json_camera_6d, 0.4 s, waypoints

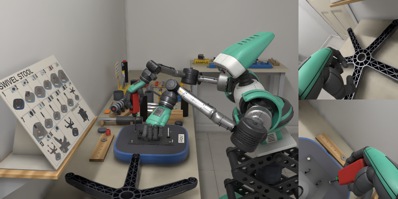R -75 31 1652, 1 95 31, -98 7 -17, 31, tips -5 23 121, 23 65 124, 7 74 125, -14 76 122, -28 68 109. L 12 158 1225, -5 94 34, 59 -25 77, 11, tips 18 -29 106, 17 -65 108, 7 -43 74, -10 -40 66, -21 -39 59. Base. Camera 777, -2 -95 -32
{"right": {"position": [-0.075, 0.031, 1.652], "rotation": [0.182, 0.307, -0.934, -0.983, 0.070, -0.169], "gripper": 0.031, "thumb": [-0.005, 0.023, 0.121], "index": [0.023, 0.065, 0.124], "middle": [0.007, 0.074, 0.125], "ring": [-0.014, 0.076, 0.122], "little": [-0.028, 0.068, 0.109]}, "left": {"position": [0.012, 0.158, 1.225], "rotation": [-0.808, -0.238, 0.539, 0.588, -0.253, 0.769], "gripper": 0.011, "thumb": [0.018, -0.029, 0.106], "index": [0.017, -0.065, 0.108], "middle": [0.007, -0.043, 0.074], "ring": [-0.010, -0.040, 0.066], "little": [-0.021, -0.039, 0.059]}, "base": [0.000, 0.000, 0.000]}

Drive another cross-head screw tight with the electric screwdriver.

{"right": {"position": [-0.075, 0.020, 1.650], "rotation": [0.160, 0.313, -0.936, -0.987, 0.077, -0.143], "gripper": 0.018, "thumb": [0.029, 0.070, 0.100], "index": [0.020, 0.047, 0.117], "middle": [0.005, 0.056, 0.120], "ring": [-0.012, 0.068, 0.120], "little": [-0.027, 0.068, 0.109]}, "left": {"position": [0.011, 0.159, 1.225], "rotation": [-0.808, -0.238, 0.540, 0.588, -0.253, 0.768], "gripper": 0.010, "thumb": [0.018, -0.029, 0.107], "index": [0.017, -0.065, 0.108], "middle": [0.006, -0.043, 0.074], "ring": [-0.010, -0.040, 0.066], "little": [-0.021, -0.039, 0.059]}, "base": [0.000, 0.000, 0.000]}
